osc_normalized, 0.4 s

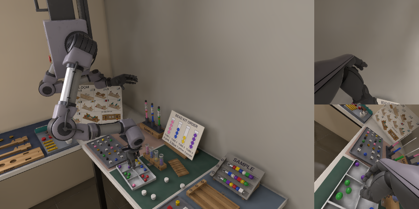R 180 -316 795, 4 -20 -98, -1 98 -20, 9, tips 15 30 124, 22 64 126, 5 44 74, -11 40 66, -27 37 59. L 344 108 1104, 40 -89 -22, -88 -30 -37, 96, tips 15 12 123, 26 -105 124, 5 -106 125, -16 -106 121, -40 -102 103. Base. Camera -98 -1221 1560, 39 82 -41, 90 -44 -3

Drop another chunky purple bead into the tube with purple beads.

[-0.017, 0.044, -0.005, 0.000, 0.000, 0.000, 0.81, 0.000, 0.000, 0.000, 0.000, 0.000, 0.000, 0.000, 0.000, 0.000, 0.000, 0.000, 0.000, 0.000, 0.000, 0.000, 0.000, 0.000, 0.000, 0.000, 0.000, 0.000, -1.00, 0.000, 0.000, 0.000, 0.000, 0.000, 0.000, 0.000, 0.000, 0.000, 0.000, 0.000, 0.000, 0.000, 0.000, 0.000, 0.000, 0.000, 0.000]
